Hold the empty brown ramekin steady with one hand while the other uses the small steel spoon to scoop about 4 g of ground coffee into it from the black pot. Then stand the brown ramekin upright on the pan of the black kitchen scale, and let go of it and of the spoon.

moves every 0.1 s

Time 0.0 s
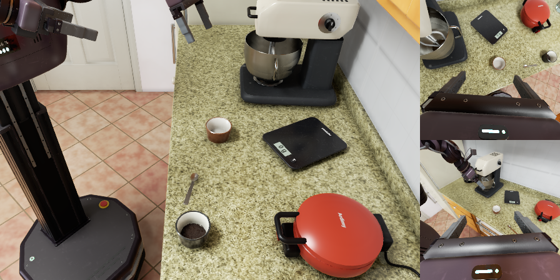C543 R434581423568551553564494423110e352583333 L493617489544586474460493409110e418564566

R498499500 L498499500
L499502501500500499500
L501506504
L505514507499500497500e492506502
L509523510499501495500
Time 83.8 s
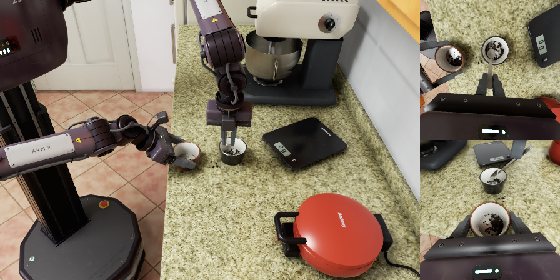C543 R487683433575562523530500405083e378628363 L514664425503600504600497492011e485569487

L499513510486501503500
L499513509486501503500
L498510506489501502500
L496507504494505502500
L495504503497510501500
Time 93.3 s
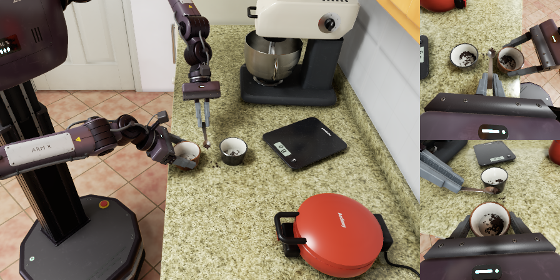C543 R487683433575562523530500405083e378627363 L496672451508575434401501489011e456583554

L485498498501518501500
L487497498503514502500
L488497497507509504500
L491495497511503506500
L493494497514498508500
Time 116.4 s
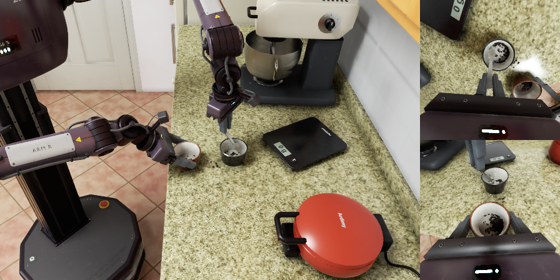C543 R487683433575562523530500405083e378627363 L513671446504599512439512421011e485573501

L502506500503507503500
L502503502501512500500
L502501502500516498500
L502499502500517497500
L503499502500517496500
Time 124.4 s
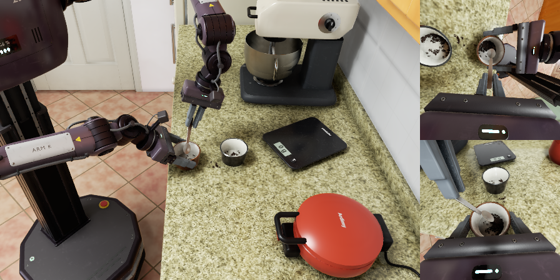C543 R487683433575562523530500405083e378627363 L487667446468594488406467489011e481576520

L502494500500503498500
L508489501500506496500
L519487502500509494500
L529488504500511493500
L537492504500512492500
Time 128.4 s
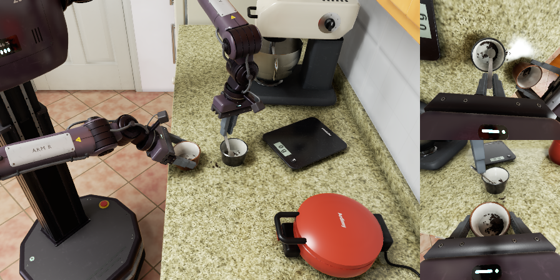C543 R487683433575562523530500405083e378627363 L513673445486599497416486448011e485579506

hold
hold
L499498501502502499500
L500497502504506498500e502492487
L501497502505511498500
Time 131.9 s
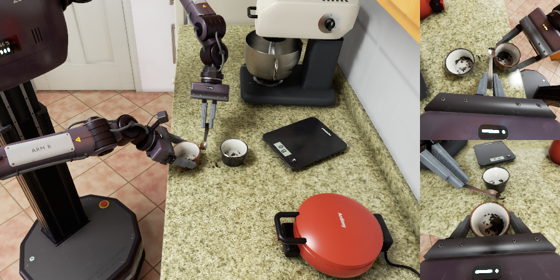C543 R487683433575562523530500405083e378627363 L499672450492577437401500513011e462583548

L475497500507502503500
L483495498511499506500
L490494497515496508500
L494494497516495508500
L495494497516495508500
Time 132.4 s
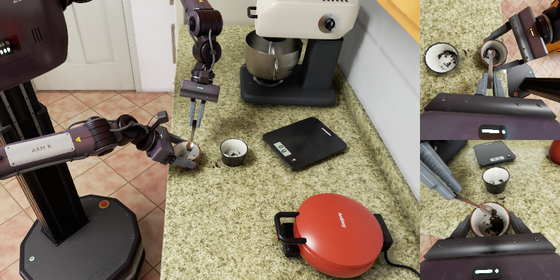C543 R487683433575562523530500405083e378627363 L489670450483588456401486509011e468582542

L495493496516496508500
L494494495516496508500
L495495494516495508500e522490461
L496495494515496508500e521487461
L497496496512497506500
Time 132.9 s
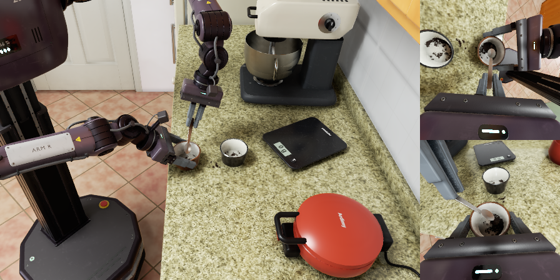C543 R487683433575562523530500405083e378627363 L487668447473594479404471495011e479577524

L497497498508498504500
L497498499504499502500
hold
hold
hold
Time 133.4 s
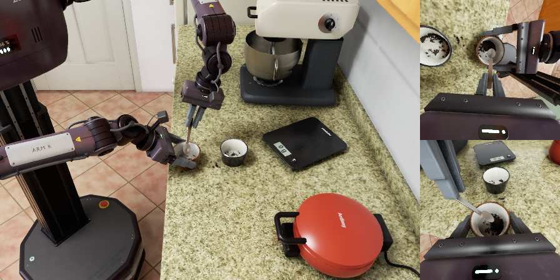C543 R487683433575562523530500405083e378627363 L487667446468594488406467490011e481576519

hold
hold
L500494501500498497500
L502489501501496494500
L509486501502495492500
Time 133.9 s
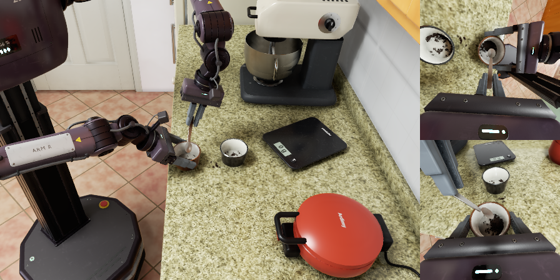C543 R487683433575562523530500405083e378627363 L488665446473595488405471487011e481575521

L518487501503494490500
L526492500503493489500
L531498499503493488500
L533500499503493488500
L532500500502493489500
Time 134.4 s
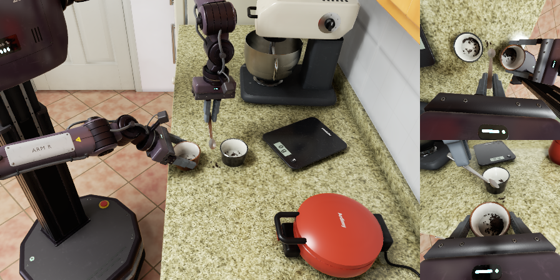C543 R487683433575562523530500405083e378627363 L503662446494599491404492473011e481574519

L529500500502493490500
L524500500503491491500
L514500500503488493500
L503500501502485495500e502496492
L497499502501483497500
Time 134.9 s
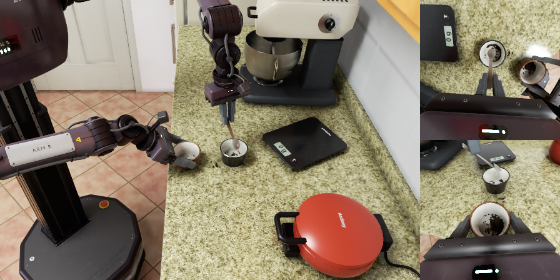C543 R487683433575562523530500405083e378627363 L514662446509600496410506457011e482573515

L496499502502483498500
L496502501503485499500
L497505500503487499500
L500511499504493500500
L502516498506498502500
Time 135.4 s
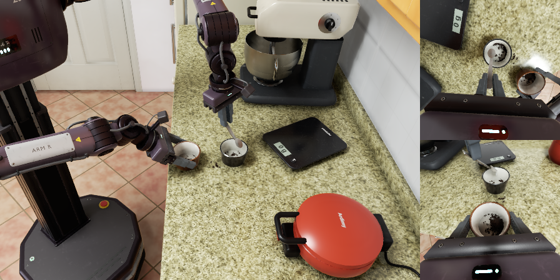C543 R487683433575562523530500405083e378627363 L513665447512599505426512434011e484573510

L502518498506501503500
L502515498506503503500e504502474
L501510499504505502500e502495479
L502504499502509501500
L502501501501513500500
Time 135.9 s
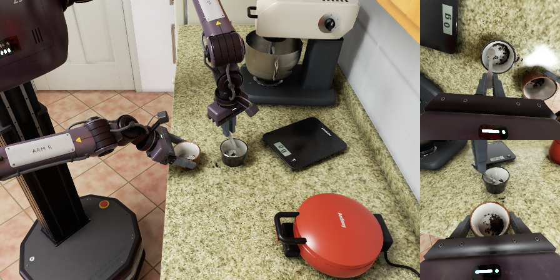C543 R487683433575562523530500405083e378628363 L515673446508599513420514442011e485573499

L503500502501516498500
L503500502500517497500
L503500501500517498500
L503499501500517498500
L503499500499517498500
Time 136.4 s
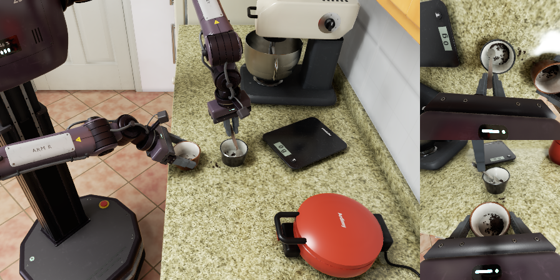C543 R487683433575562523530500405083e378628363 L518673447515598510406518470011e485572502

L504499500499517498500
L503499501500517498500
L503500500499517497500
L503500499499517498500e499505509
L503499499499517498500
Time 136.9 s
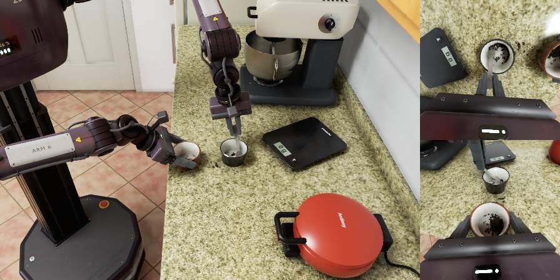C543 R487683433575562523530500405083e378627363 L521674446521598502402521502011e484572507

L504499499499517498500
L504499498499518498500e499505507
L503499498499517499500e499507507
L502499499499513500500
L501499499500507502500
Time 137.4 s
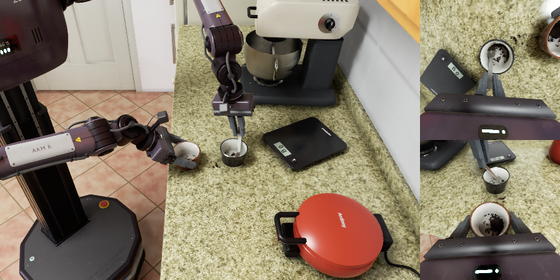C543 R487683433575562523530500405083e378627363 L523674446523597494407523529011e483574513

L498497500502498504500
L495496502504491505500
L495497502504490504500
L495498501504493503500
L497498502502496502500
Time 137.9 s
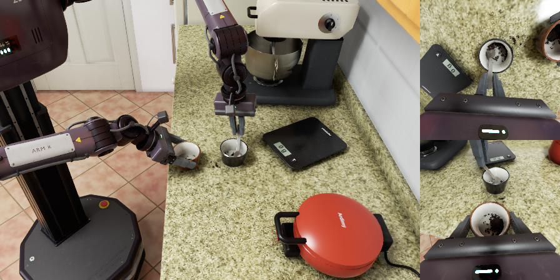C543 R487683433575562523530500405083e378627363 L522673446515599501404515522011e484574507

L498498501
hold
hold
hold
hold
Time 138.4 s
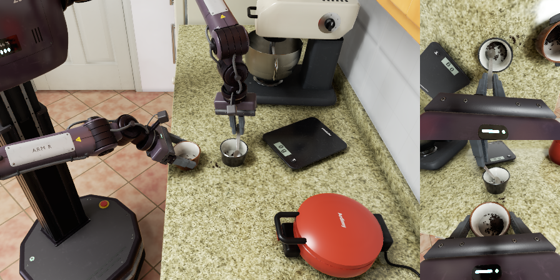C543 R487683433575562523530500405083e378627363 L522673446514599502403514521011e484574507

hold
hold
hold
hold
L497498500502498501500
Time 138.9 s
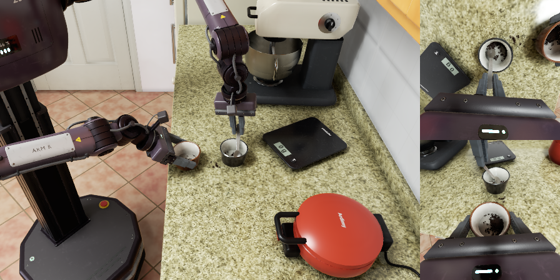C543 R487683433575562523530500405083e378627363 L522673446514599502403514521011e484574507

L496497501503495502500
L494497501504490503500
L493497501505486504500
L492497502505484505500
L491497501503483505500
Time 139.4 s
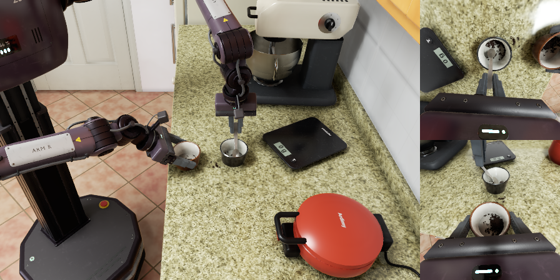C543 R487683433575562523530500405083e378627363 L520672447506599512400506501011e485574500

L491498501503483504500
L492499500502485503500e501498485
L494500499498489502500e500497497
L496502499493492500500e499501512
L496505499489496498500
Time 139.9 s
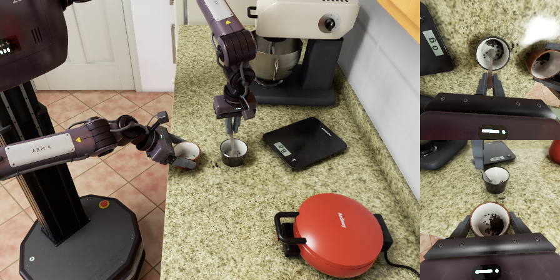C543 R487683433575562524530500405083e378628363 L517672447498599512402501478011e485574500

L498506497487499497500
L499505495489500497500
L499502494492500498500
L499501495494500498500
L498501499493500498500
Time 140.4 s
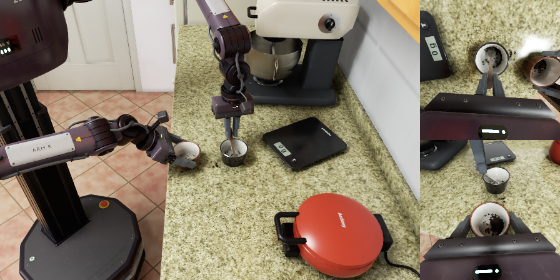C543 R487683433575562523530500405083e378627363 L517675445502600492403500475011e484576511

L498500503489500497500
L497499505485500496500
L497499506483500496500
L497499505482500496500
L498499503482500495500
